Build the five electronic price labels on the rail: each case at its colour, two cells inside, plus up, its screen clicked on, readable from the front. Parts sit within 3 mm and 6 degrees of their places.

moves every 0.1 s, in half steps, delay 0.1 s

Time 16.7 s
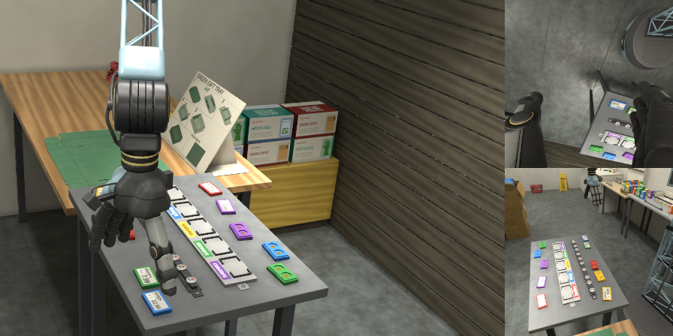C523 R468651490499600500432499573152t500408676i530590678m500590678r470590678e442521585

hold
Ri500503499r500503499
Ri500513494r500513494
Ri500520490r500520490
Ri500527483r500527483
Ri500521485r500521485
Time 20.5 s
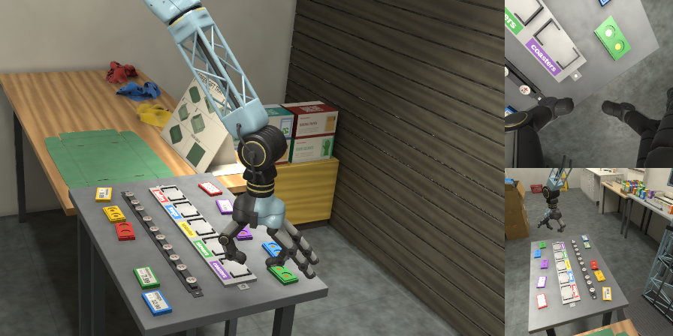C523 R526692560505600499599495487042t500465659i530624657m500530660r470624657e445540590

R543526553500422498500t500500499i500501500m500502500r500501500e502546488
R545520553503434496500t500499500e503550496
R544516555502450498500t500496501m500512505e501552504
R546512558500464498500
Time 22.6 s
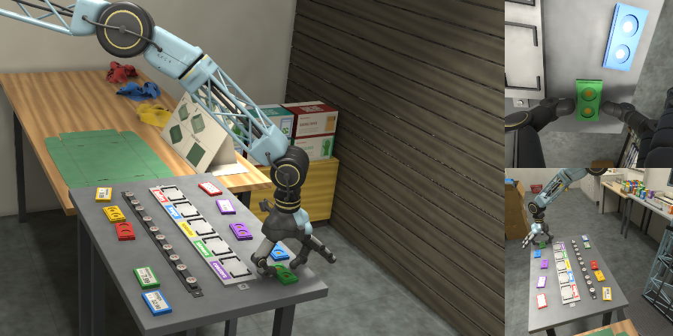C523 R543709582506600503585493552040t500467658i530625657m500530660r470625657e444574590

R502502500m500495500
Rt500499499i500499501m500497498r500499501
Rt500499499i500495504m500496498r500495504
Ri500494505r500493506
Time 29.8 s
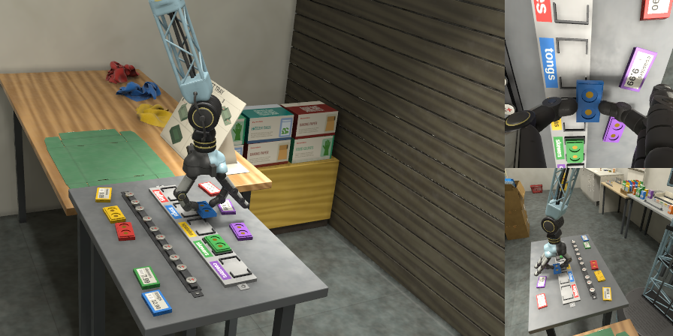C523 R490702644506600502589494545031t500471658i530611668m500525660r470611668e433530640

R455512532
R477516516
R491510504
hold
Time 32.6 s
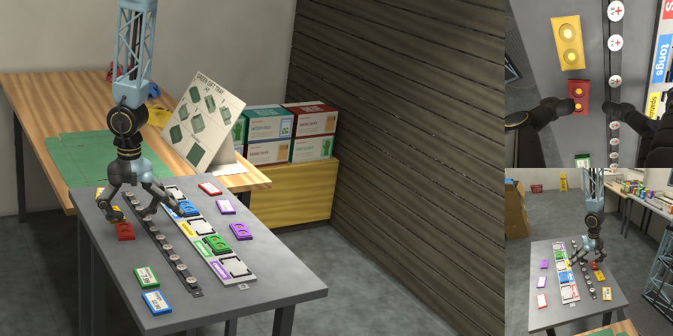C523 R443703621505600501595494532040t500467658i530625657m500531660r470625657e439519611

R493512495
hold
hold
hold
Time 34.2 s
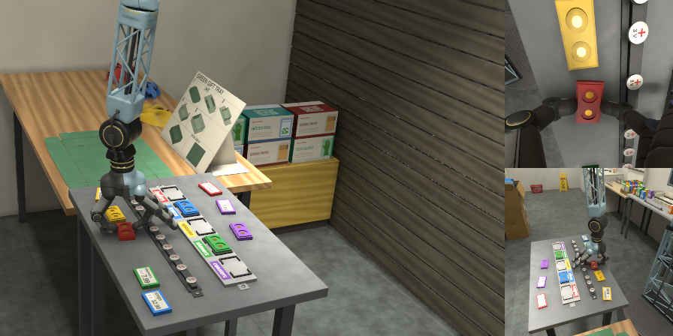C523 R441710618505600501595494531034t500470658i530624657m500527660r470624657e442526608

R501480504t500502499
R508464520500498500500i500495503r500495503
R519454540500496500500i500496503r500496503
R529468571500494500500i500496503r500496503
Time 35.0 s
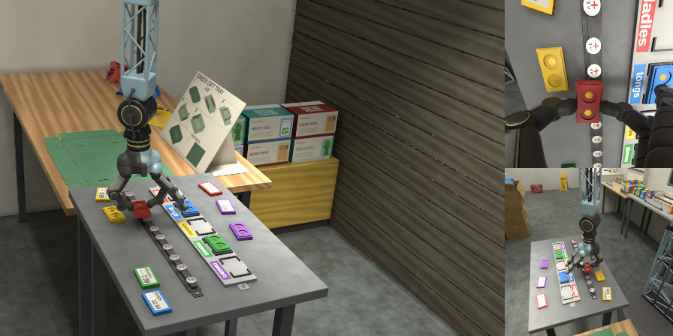C523 R449702638505600502593495537034t500470658i530612667m500527660r470612667e434518630

R542500602500494500500
R543500604500492498500
R542500600500492498500
R538502589500492498500
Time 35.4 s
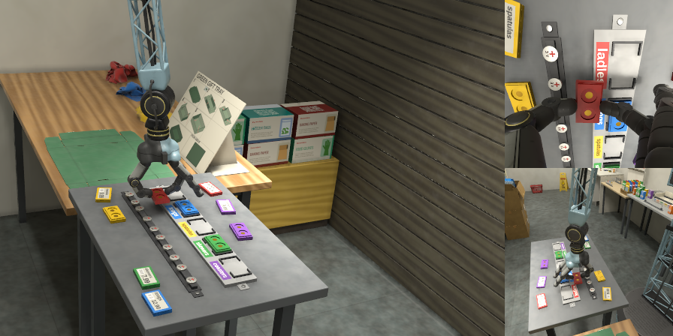C523 R459702660505600502591495542034t500470658i530611668m500527660r470611668e425522652

R530508575500494500500e469534557
R521512549500496500500e478528539
R512514525e493522517
R505510507e502512502
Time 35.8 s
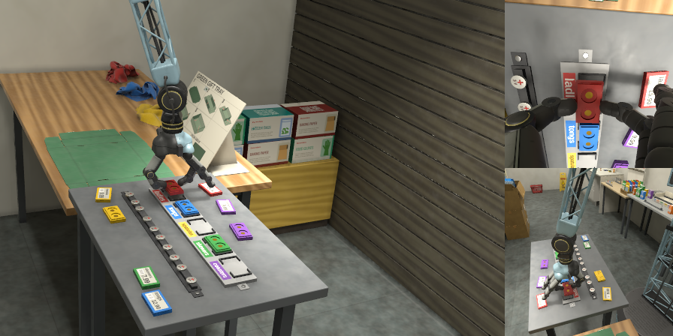C523 R465704676504600502589496546034t500470658i530611668m500527660r470611668e418528665

Re502504498
hold
hold
R498504498
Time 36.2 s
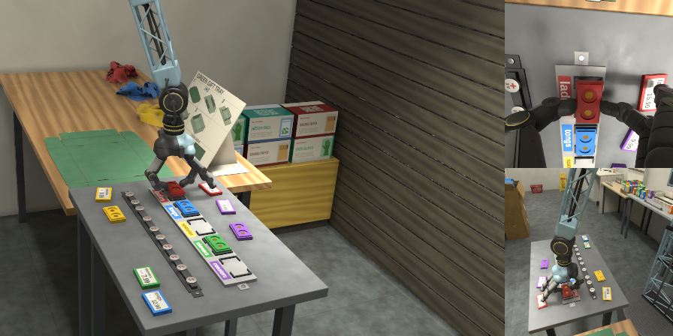C523 R466705677505600502589495546034t500470658i530611668m500527660r470611668e418530665

R498510498
R498512498
R500510500m500498500
R500508500t500501500m500499500
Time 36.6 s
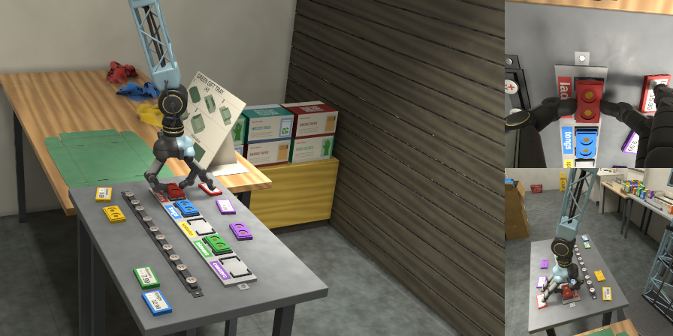C523 R466707677505600502589495546034t500470658i530611668m500527660r470611668e418531665

R500506500t500499500m500501500
hold
Rt500498500m500501500
R500490498t500498500m500502500
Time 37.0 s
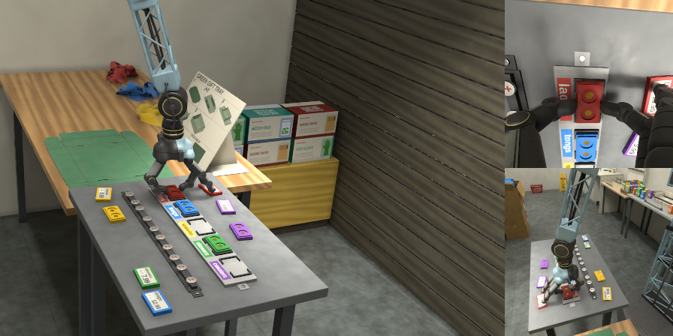C523 R466708677505600502589495546035t500469658i530611668m500527660r470611668e418532665

R497478495t500498500i500505496m500503500r500505496
R483472481t500498500i500509493r500509493
R462474462i500511492r500511492
R444482442500500498500i500508493r500508493
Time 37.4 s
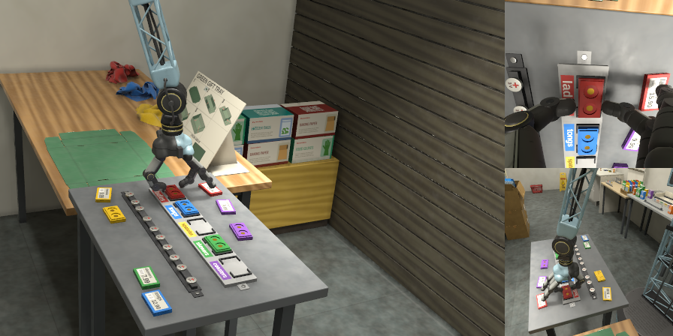C523 R465705676505600502589495546039t500468658i530613666m500530660r470613666e418528664

R430494428i500505496r500505496
R424500420
R425500422
R423500422
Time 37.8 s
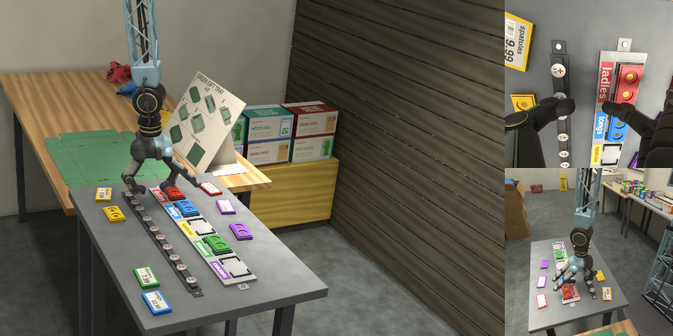C523 R450702661506600502588493546041t500467658i530624657m500531660r470624657e424520652

R425502424
R434506432502498500500i500500499r500500499
R445510445e535514425
R464516463i500501499r500501499e523520454
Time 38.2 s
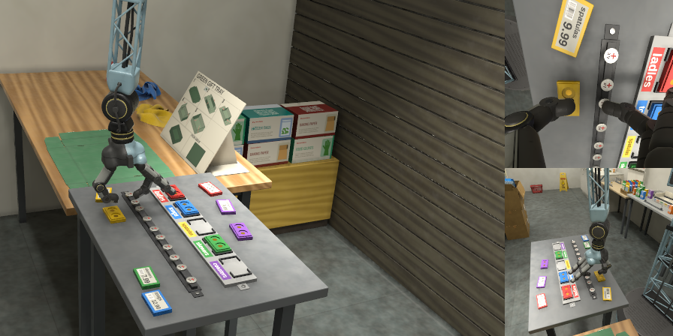C523 R435703645507600503588493547041t500467658i530624658m500531660r470624658e432518634

R481518482e512520480
R493514495e505514495
Re502504498
hold
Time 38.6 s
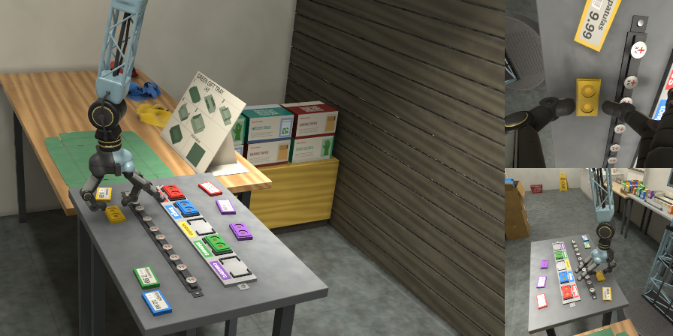C523 R429706640506600504588493547041t500467658i530625657m500531660r470625657e436522628

hold
R500510500
R500520500
R500520500
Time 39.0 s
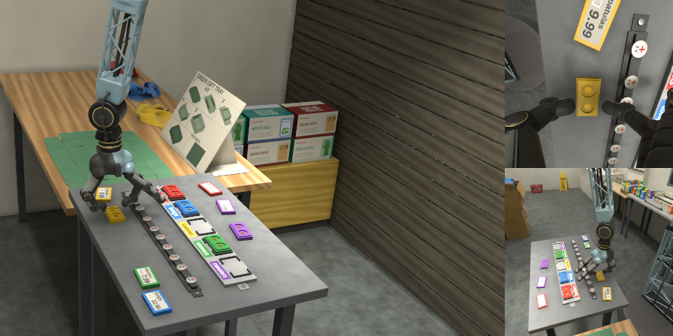C523 R430707640506600504588493547041t500467658i530625657m500531660r470625657e436523628

R500514500t500502500m500498500
R498508500t500506500m500495500
R498504500
R500502500m500495500
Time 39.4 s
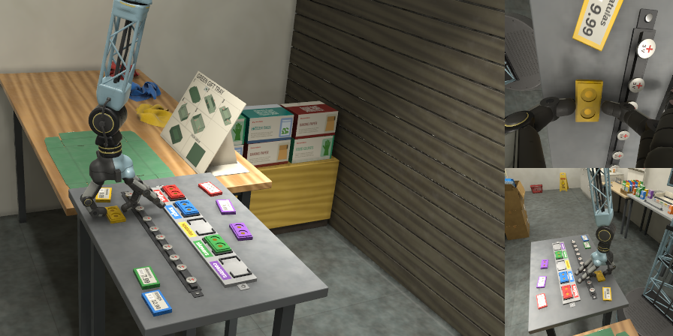C523 R430710640506600504588493547037t500468658i530625657m500529660r470625657e437526628

Rt500499500m500499499
Rt500500499i500496503m500496498r500496503
R500498500i500493506r500493506
R500490500t500502499i500493506r500493506
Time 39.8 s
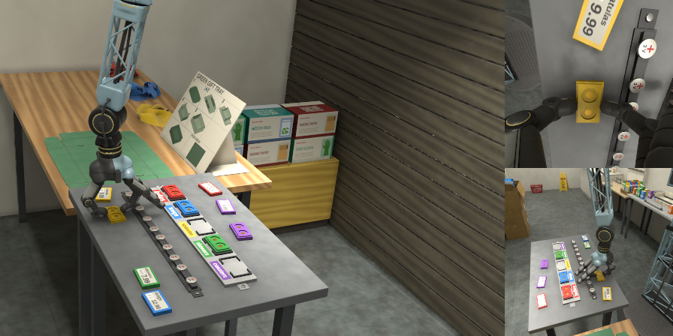C523 R430710640506600504588493547034t500470658i530624658m500527660r470624658e437527628

R504480499i500493506r500493506
R521466496i500494505r500494505
R542458494i500496503r500496503
R571470489i500499500r500499500
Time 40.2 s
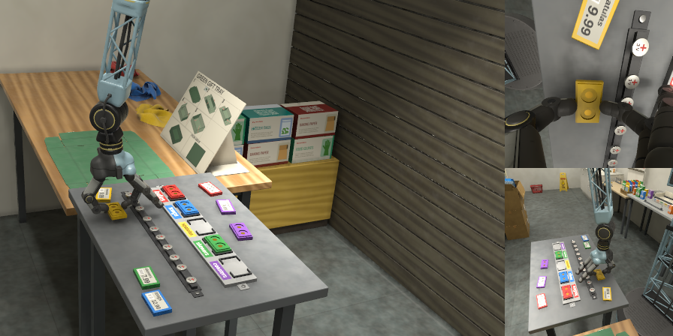C523 R431706640506600504588493547034t500470658i530615665m500527660r470615665e436522627

R594488486
R605498484i500499501r500499501
R605498484i500497502r500497502
R603498485
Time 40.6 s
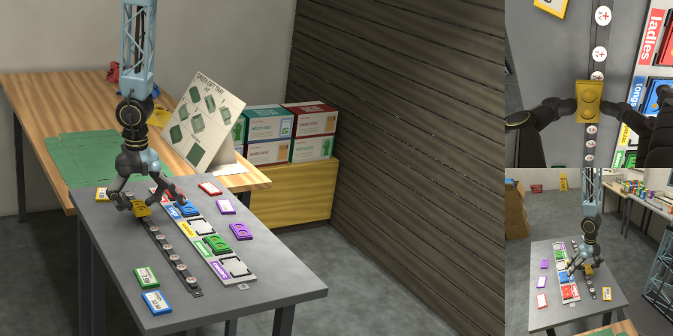C523 R450702637506600503588493547034t500470658i530614666m500527660r470614666e435518627

R603500483500502498500
R605502484
R603500485
R592502487e505528505
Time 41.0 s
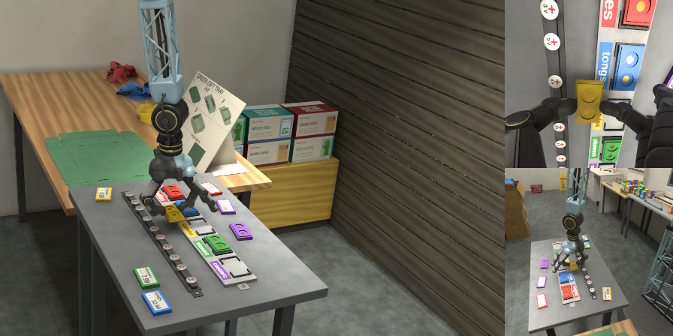C523 R472702633506600503588493546034t500470658i530610668m500527660r470610668e436522626

R575506490e505530505
R550512493e506528499
R526514493
R509510498
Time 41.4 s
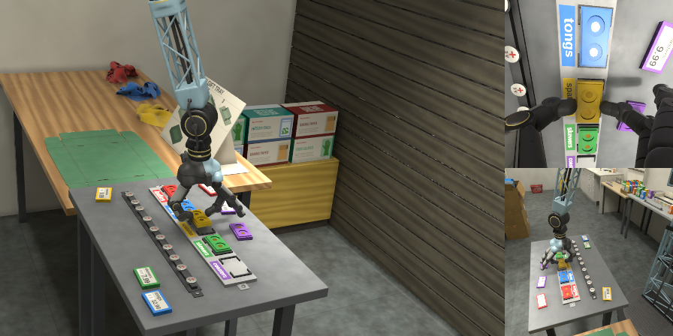C523 R489704631506600503588493546034t500470658i530610668m500527660r470610668e438529627

R502502500
hold
hold
R498504498
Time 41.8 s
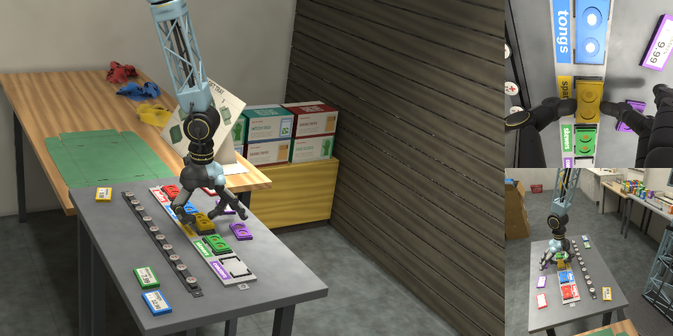C523 R490705631506600503588493546034t500470658i530610668m500527660r470610668e438530626

R498510498
R498512498
R500510500t500502499m500498499
R500508500t500501500m500499500
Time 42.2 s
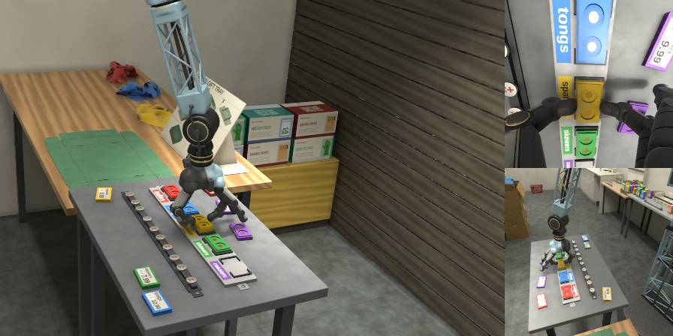C523 R490707630506600503588493546034t500470658i530610668m500527660r470610668e439532626

R500506500t500499500m500501500
hold
R500498500t500498500m500501500
R500490500t500498500m500502500
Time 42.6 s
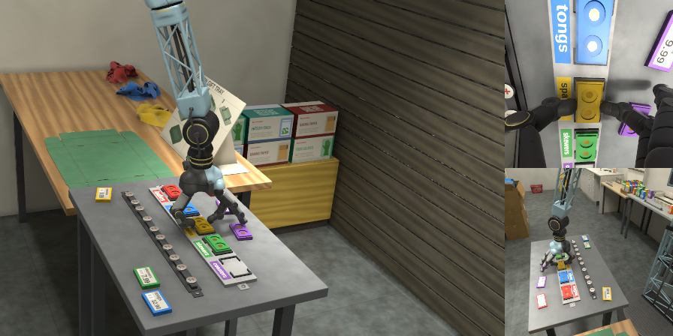C523 R490708630506600503588493546035t500469658i530610668m500527660r470610668e439533626

R504478501t500498500i500506496m500503500r500506496
R524472501500504502500i500510493m500503500r500510493
R551474502499510504500i500511492r500511492
R577484503499512504500i500508493r500508493
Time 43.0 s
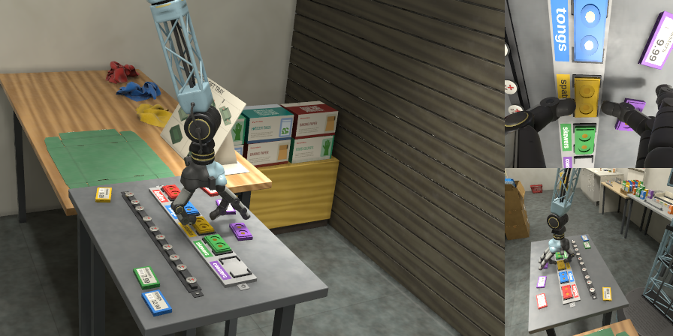C523 R492704630506600503589493545039t500467658i530616664m500530660r470616664e438531626

R593496504498512502500
R589506503498512502500i500503497r500503497
R575512504500512502500
R549516501500508500500i500505496r500505496
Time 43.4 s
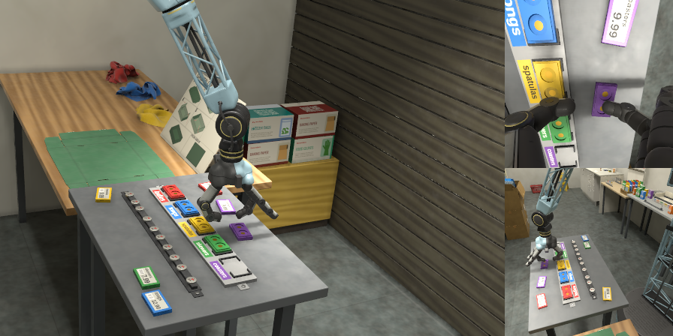C523 R510703631504600501593496537041t500467658i530620661m500531660r470620661e439540630

R523518498i500505496r500505496
R506512499i500503497r500503497
hold
Ri500502498r500502498
